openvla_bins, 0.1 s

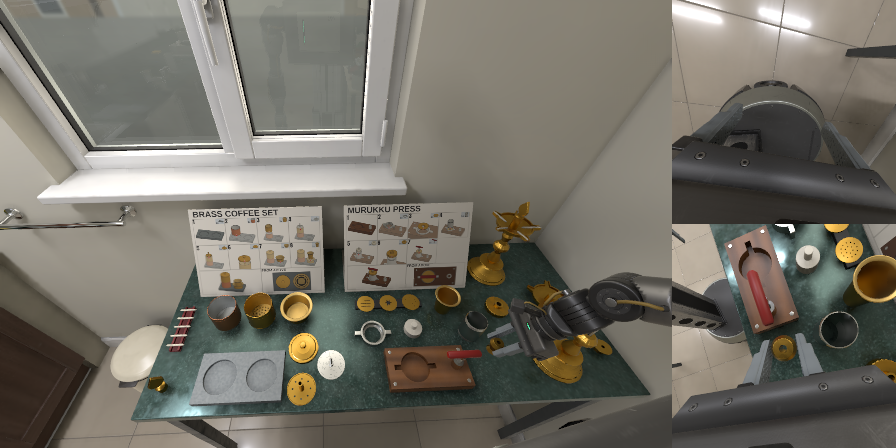R 407 305 692, -46 61 64, 9 -69 72, 33. L -297 924 626, 0 64 77, 0 -77 64, 110. Base. Camera 1624, 0 -72 -69

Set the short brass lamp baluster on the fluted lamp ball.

130 125 127 128 134 134 1 128 128 128 128 128 128 255 128 128 128
